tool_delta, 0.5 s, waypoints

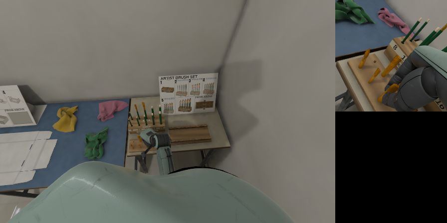R -131 856 354, -7 100 -4, -58 0 82, 0, tips 19 44 149, 22 65 151, 8 52 82, -13 49 73. Base. Head 40 54. Camera 1677, 0 81 58, 100 0 0

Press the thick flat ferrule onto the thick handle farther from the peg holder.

R489516435498500507500t501507498i501493498m500501497r500501499 B500500500 E499500
